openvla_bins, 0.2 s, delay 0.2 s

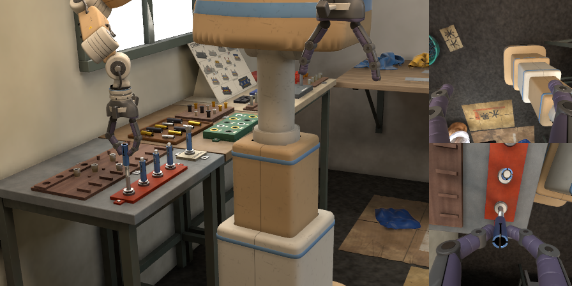R -245 21 1657, 3 95 30, 92 9 -37, 12, tips 0 -15 145, 0 14 146. L 239 -139 1159, 3 95 30, -84 -14 53, 126, tips 0 75 146, 0 -74 147. Base. Camera 641, -3 -95 -30

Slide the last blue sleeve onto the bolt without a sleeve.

129 131 129 128 128 128 0 128 128 128 128 128 128 128 128 128 128 128 128 255 128 128 128 128 128 128 128 128 128
